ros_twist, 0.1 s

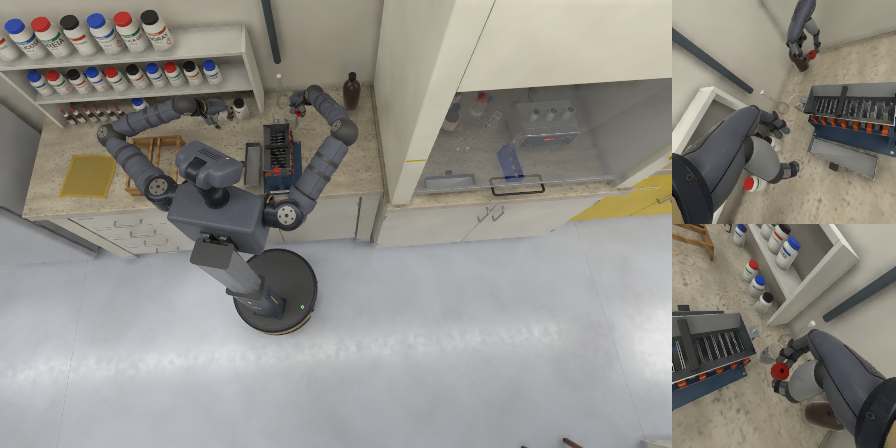R 629 -116 305, -1 -1 -100, 60 80 -1, 21, tips 15 28 124, 24 65 126, 6 63 125, -10 43 56, -22 42 51. L 470 161 384, 0 0 -100, -87 50 0, 46, tips 15 -16 124, 24 -77 126, 7 -77 125, -10 -40 66, -21 -39 60. Base. Camera -382 -475 1690, 35 7 -93, 18 -98 -1

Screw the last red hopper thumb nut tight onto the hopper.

right_twist: {linear: {x: 0.005, y: 0.029, z: 0.043}, angular: {x: 0.00, y: 0.00, z: 0.00}}
right_gripper: {position: 0.007}
right_thumb: {thumb_x: 0.000, thumb_y: 0.000, thumb_z: 0.000}
right_index: {index_x: 0.000, index_y: 0.000, index_z: 0.000}
right_middle: {middle_x: 0.000, middle_y: 0.000, middle_z: 0.000}
right_ring: {ring_x: 0.000, ring_y: 0.000, ring_z: 0.000}
right_little: {little_x: 0.000, little_y: 0.000, little_z: 0.000}
left_twist: {linear: {x: 0.000, y: 0.000, z: 0.000}, angular: {x: 0.00, y: 0.00, z: 0.00}}
left_gripper: {position: 0.046}
left_thumb: {thumb_x: 0.000, thumb_y: 0.000, thumb_z: 0.000}
left_index: {index_x: 0.000, index_y: 0.000, index_z: 0.000}
left_middle: {middle_x: 0.000, middle_y: 0.000, middle_z: 0.000}
left_ring: {ring_x: 0.000, ring_y: 0.000, ring_z: 0.000}
left_little: {little_x: 0.000, little_y: 0.000, little_z: 0.000}
cmd_vel: {linear: {x: 0.000, y: 0.000}, angular: {z: 0.00}}
